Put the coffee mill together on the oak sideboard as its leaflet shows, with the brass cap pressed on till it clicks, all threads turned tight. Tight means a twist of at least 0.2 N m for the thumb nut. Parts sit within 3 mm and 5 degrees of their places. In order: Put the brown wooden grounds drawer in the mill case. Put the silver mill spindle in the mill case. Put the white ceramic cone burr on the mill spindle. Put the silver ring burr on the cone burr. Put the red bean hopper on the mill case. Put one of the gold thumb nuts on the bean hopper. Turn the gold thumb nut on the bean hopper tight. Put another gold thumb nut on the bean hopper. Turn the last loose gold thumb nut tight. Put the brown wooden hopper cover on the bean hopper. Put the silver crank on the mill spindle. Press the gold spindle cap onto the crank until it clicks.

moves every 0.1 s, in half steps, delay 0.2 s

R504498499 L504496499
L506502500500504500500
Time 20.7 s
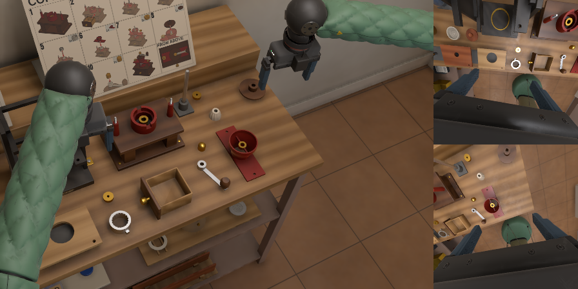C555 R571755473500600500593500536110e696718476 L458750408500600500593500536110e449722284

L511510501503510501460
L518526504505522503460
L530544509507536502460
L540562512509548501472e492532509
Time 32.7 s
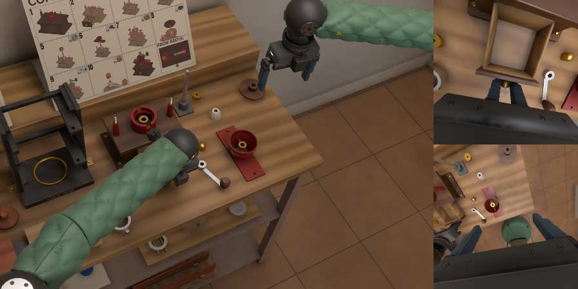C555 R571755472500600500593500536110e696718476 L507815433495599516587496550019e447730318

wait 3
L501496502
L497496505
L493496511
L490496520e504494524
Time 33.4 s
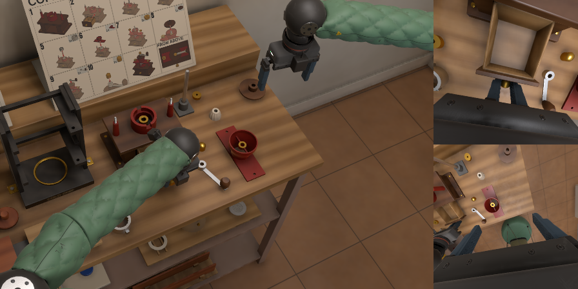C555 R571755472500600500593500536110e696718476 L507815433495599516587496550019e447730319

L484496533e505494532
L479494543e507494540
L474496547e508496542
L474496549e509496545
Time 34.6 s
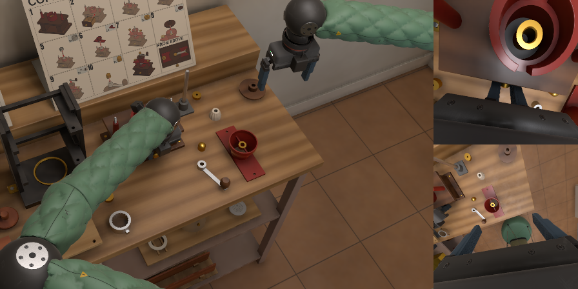C555 R571755472500600500593500536110e696718476 L496815454495599516587497549019e450728332

hold
L499498503502498499519
hold
hold
hold
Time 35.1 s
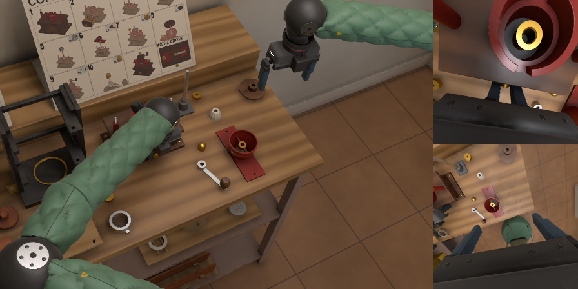C555 R571755472500600500593500536110e696718476 L496815454496599516587496550019e450729332

hold
hold
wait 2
L502486499
L506474498503498503500
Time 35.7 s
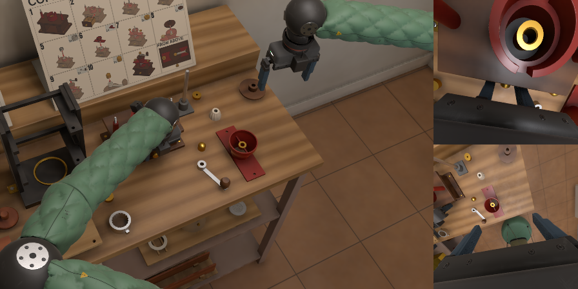C555 R571755472500600500593500536110e696718476 L496816454496599515587496549038e450729332

L513456496e506480506
L523442494501500502494
L536424500
L544418512496502501500
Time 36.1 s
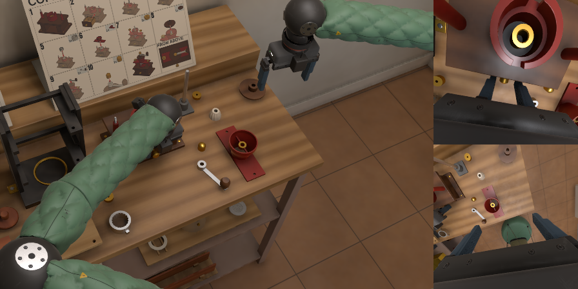C555 R570755472500600500593500536110e696718476 L498808453495598517587496550038e450725331

L547418533491502499500e526460563
L544424550489504498500e535458583
L536434564486504496500e540464592
L531438572485504494500
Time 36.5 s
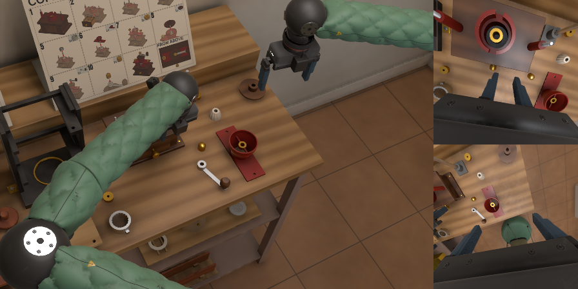C555 R571755472500600500593500536110e696718476 L506792459495599512587498548032e455717340

L526446582486502496500
L522452590490502497500
L516464598493500498500e555494606
L511472602497500499500e558498603
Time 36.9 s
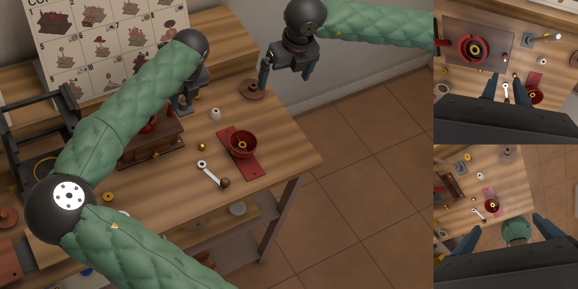C555 R570755472500600500593500536110e695718476 L512782476499600502588500547032e464711358

L508480592e555504593
L505486578e547514581
L502488556e536514564
L504490537e529512547
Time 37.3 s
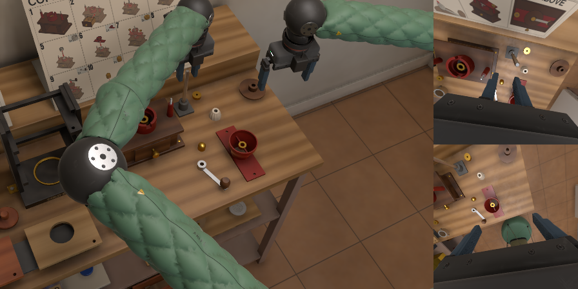C555 R571755473500600500593500536110e695718476 L513778495500600500588500547032e474710374

L503494516
hold
hold
hold
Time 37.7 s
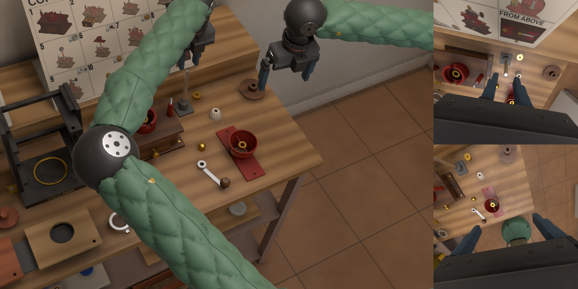C555 R571755472500600500593500536110e695718476 L514777501499600501588500547032e477710378

hold
L502502499
L502510499
L504524499
L503536497
L503546497e503530522
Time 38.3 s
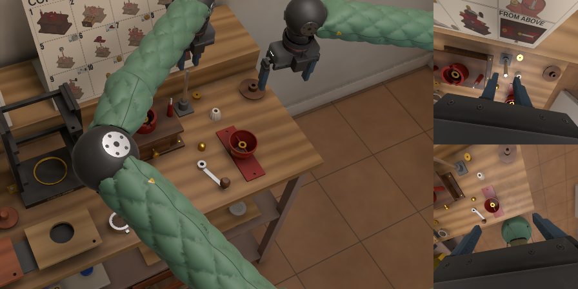C555 R571755472500600500593500536110e695718476 L513778501499600501588500547032e477711379

L502548499497500499500e506530523
L504544499e508528525
L504534499
L504520499
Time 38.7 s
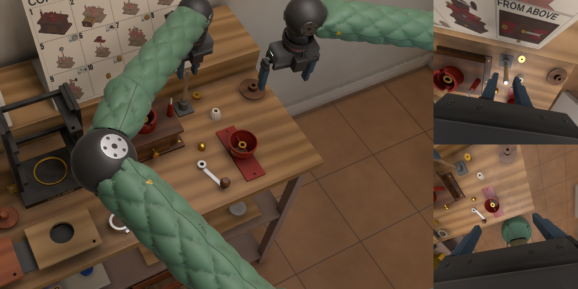C555 R570755472500600500593500536110e695718476 L514787501500600500588500547032e476715380

L501508497
hold
hold
L504496499500500500468
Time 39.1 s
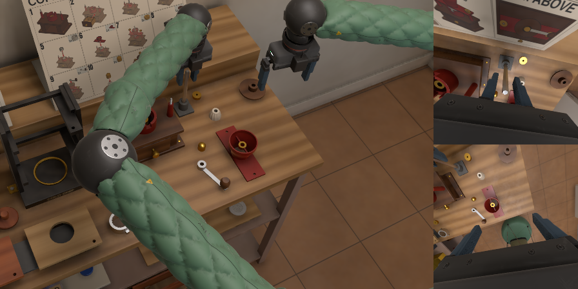C555 R571755472500600500593500536110e695718476 L514793501500600500588500547032e476717380

hold
hold
hold
hold
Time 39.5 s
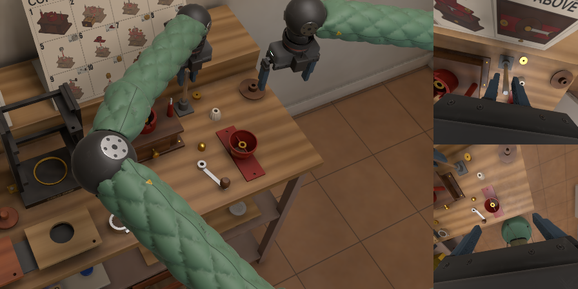C555 R571755472500600500593500536110e695718476 L514793501500600500588500547010e476717380

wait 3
L502490499
L502480499
L504466499
L503454497
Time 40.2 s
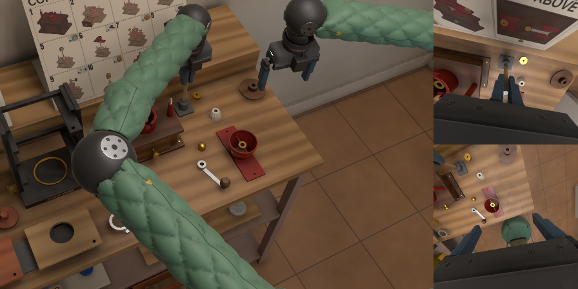C555 R571755472500600500593500536110e695718476 L514793501500600500588500547010e476717380

L500438494
L494426489e509478501
L487414481e506472492
L480410473e501472483
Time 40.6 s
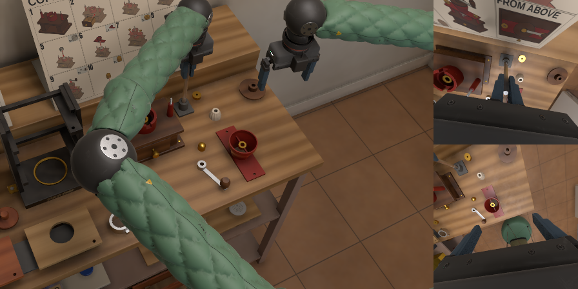C555 R571755472500600500593500536110e695718476 L513783500500600500588500547010e476712378

L475414464500498500500e494478477
L469418458
L461434446
L450450434
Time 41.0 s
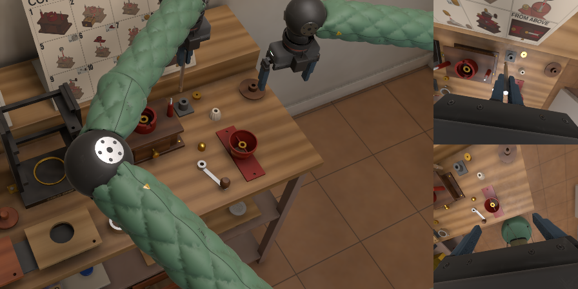C555 R571755472500600500593500536110e695718476 L508766494500600500588500547010e473705370

L441476425e465506440
L439500419e462516437
L446514427500498500500e467520446
L455518441
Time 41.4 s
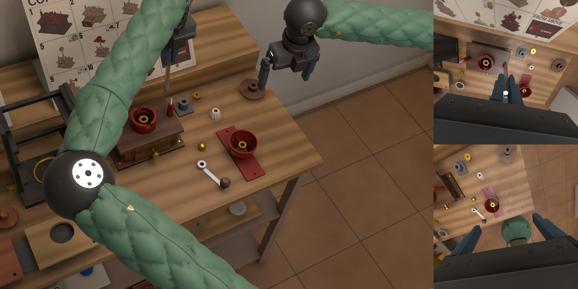C555 R570755472500600500593500536110e695718476 L499758482500600500588500547010e467704359

L469514460
L482512472
L493504485
hold
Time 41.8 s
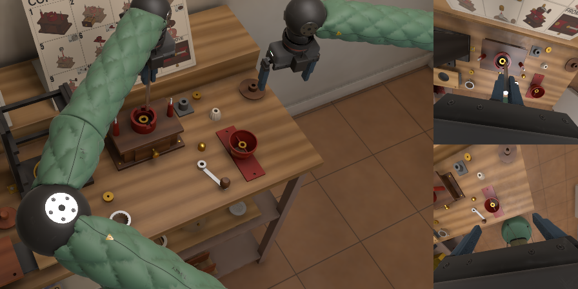C555 R571755472500600500593500536110e696718476 L488762470500600500588500548010e459708345

hold
hold
hold
L502504499
L502514499
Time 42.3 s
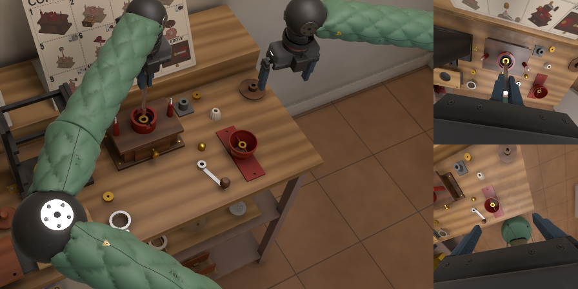C555 R571755472500600500593500536110e696718476 L487763468500600500588500548010e459709344

L502522499498502501500
L502524499
L502522499
L502520499e501510516
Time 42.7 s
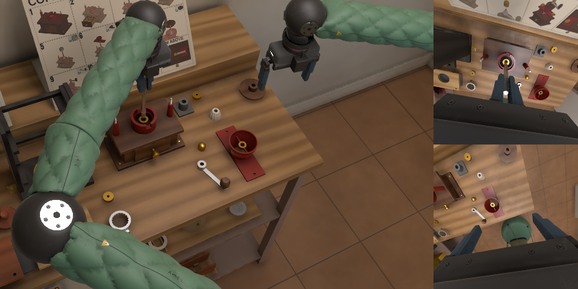C555 R570755472500600500593500536110e696718476 L487767469500600499588500547010e459711345

L504520499e503506516
L503522497
L501516497
L502510499
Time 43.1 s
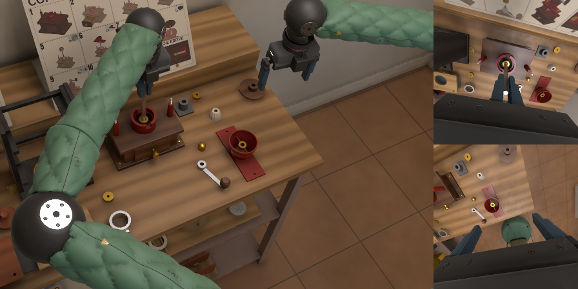C555 R571755472500600500593500536110e696718476 L487773469500600499588500547010e458712345

L502502499
hold
hold
L502500499500500500520
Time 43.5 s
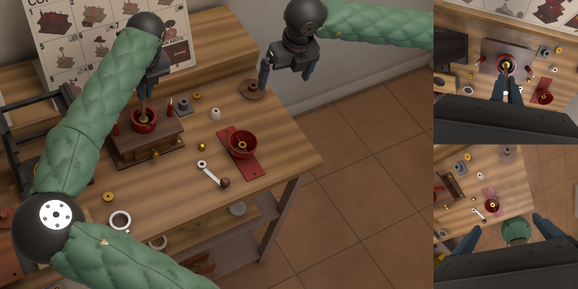C555 R571755472500600500593500536110e696718476 L487774469500600499588500547010e458713345

hold
hold
L503494497
hold
hold
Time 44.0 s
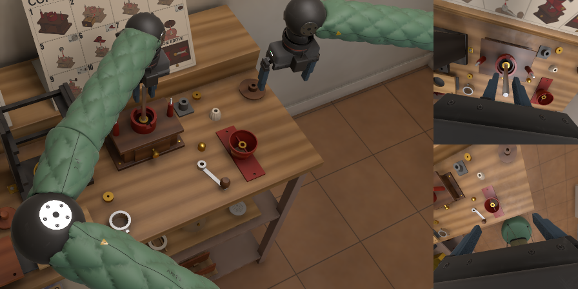C555 R570755472500600500593500536110e696718476 L487775469500600499588500547030e458713345

hold
hold
hold
hold
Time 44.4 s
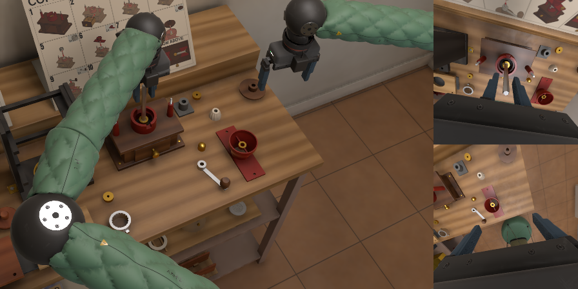C555 R571755472500600500593500536110e696718476 L487774469500600499588500547030e458713345

R499508503496506499500 L502484499
R492520507490512497460 L504470499
R480542515484522495460 L504452499
R467560522475530494460 L505438496
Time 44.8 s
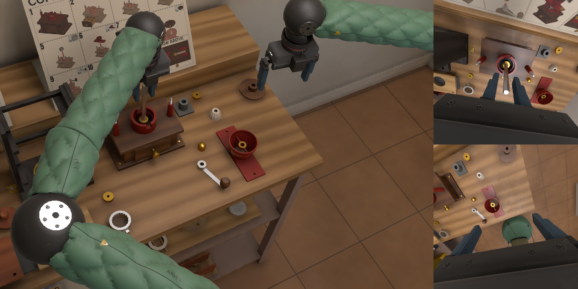C555 R570757473501600497595500532104e694719476 L487772469500600499588500547030e458712345

R460576526468538494471 L509432489e510478505
R455584530465544495500 L513438477e507478496
R451586531462546500500 L516458454e496490476
R450586532461546503500 L515486432e484508459
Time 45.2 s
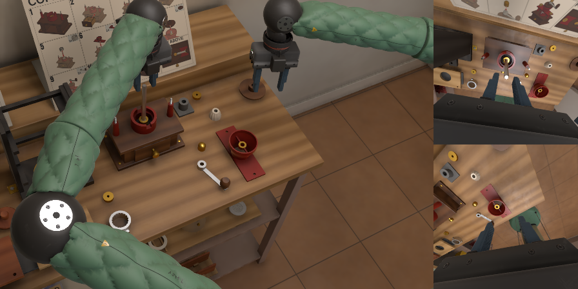C555 R561772479502597475600500507054e686731479 L488760467500600499588500547030e459707343

R447582531464544506500 L512516411e475522439
R447578531467542507500 L512532403
R448580534466544512500 L508536400500500500500
R446580535465544514500e473596496 L508532404
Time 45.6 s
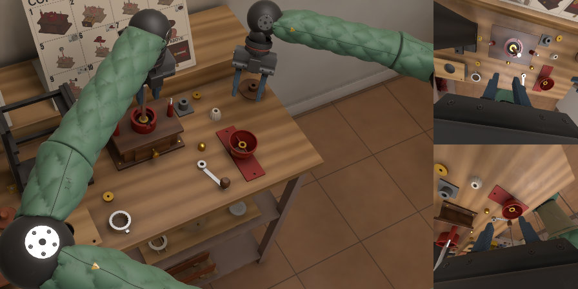C555 R550790486488587452597500475054e680748480 L490762450500600500588500547030e454710328

R451576536469542515500 L506528405
R455564530474538515500 L503526402
R468550524481528513500 L500530394
R479528513489518510500 L500526394
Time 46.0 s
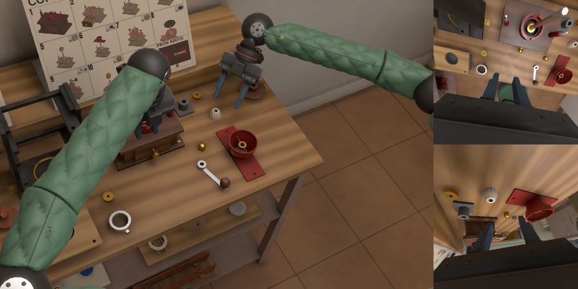C555 R539806493464572440585499448054e678766480 L490769430500600500588500547030e449718310

R492510507 L501522403
R499502503499504503500 L502518413
L502512442
L503508465
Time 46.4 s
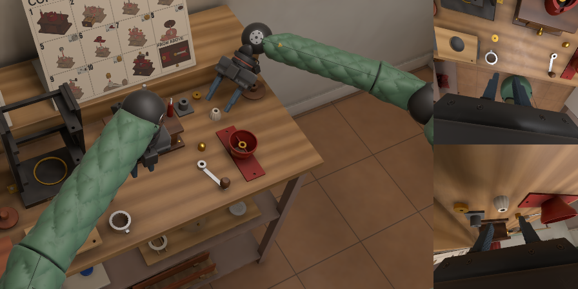C555 R536810495456567440581500441054e678771479 L490774410500600500588500547030e446729292

L503502484
hold
hold
hold
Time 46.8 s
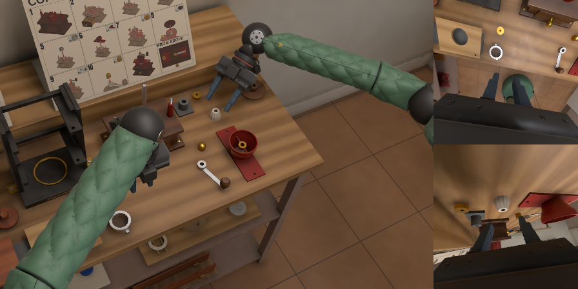C555 R536810495456567440581500441054e678772479 L490776406500600500588500547030e446732287

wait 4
R506494498
hold
hold
hold
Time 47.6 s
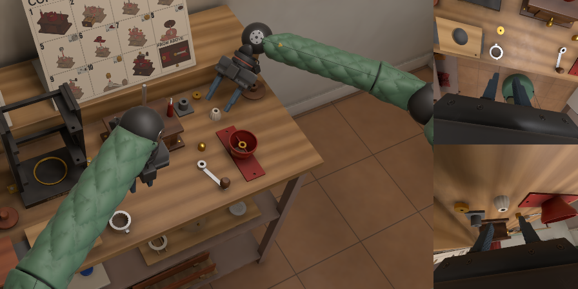C555 R537810495456567440581500441054e678771479 L490776406500600500588500547030e446732287

R502502499
R501510497
R501526497
R501538497
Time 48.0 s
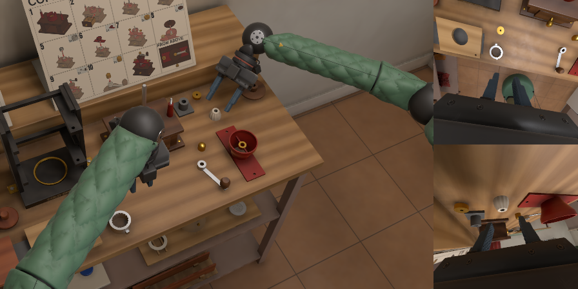C555 R537811495456567440581500441054e678772479 L490776406500600500588500547030e446732287

R501542497
R501534497
R501522497500498500500
R502510499 L504496499
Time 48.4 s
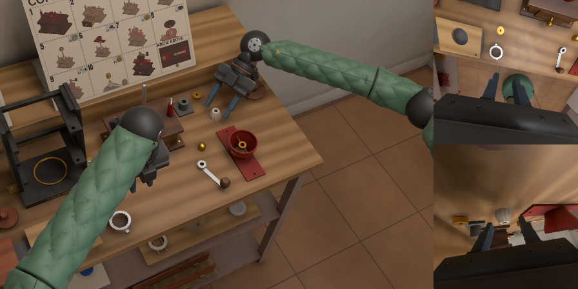C555 R536819495456567440581500441054e678776478 L490776406500600500588500547030e446732287

hold
hold
R503496497500500500471
hold
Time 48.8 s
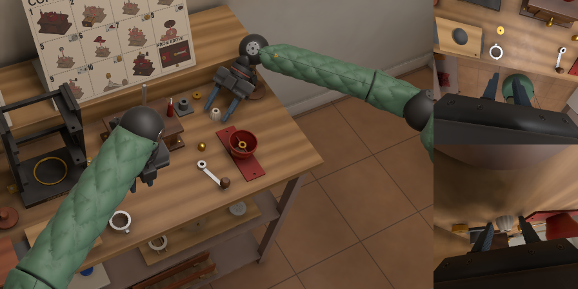C555 R536821495457567439581500442054e677777478 L490776406500600500588500547030e446732287

hold
R502496499
hold
hold
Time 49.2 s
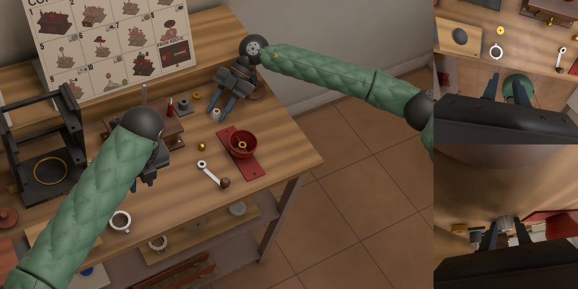C555 R536821495457567439581500442035e677777478 L490776406500600500588500547030e446732287

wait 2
R502488499
R501476497
R496456495500502500500
R488438489
R475424483501504502500
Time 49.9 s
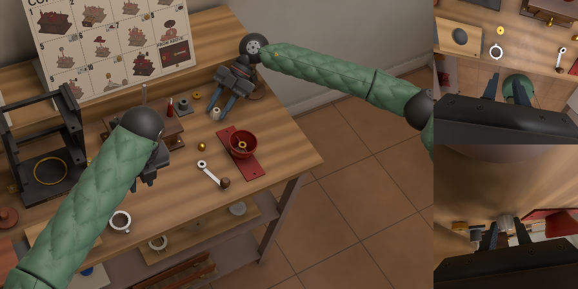C555 R536818495457567440581500442035e677775478 L490776406500600500588500547030e446732287

R465418478501504502500e464464500
R457414472500506500500e455460498
R451416468500506500500e450462496
R448416465500508500500e447462495
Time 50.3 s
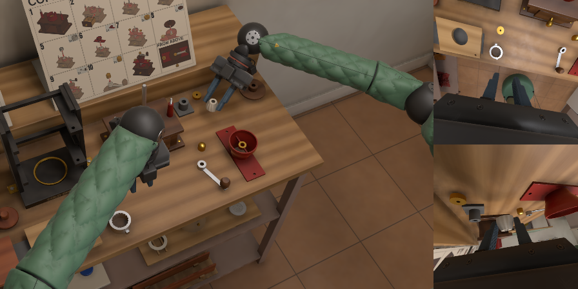C555 R530803491455567441580500439035e673767479 L490776406500600500588500547030e446732287

R444410464501508502500e447458493
R445410464501508502500
R448412465500508500500
R445412464500508500500
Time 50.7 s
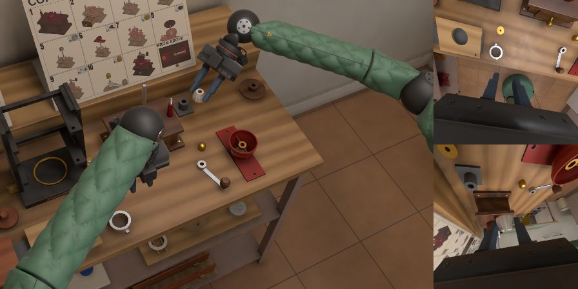C555 R518786484452567444576500435035e665757478 L490776406500600500588500547030e446733288

R442412460501508502500
R444420458501506502500
R444422458498506501500
R442434460498508501500
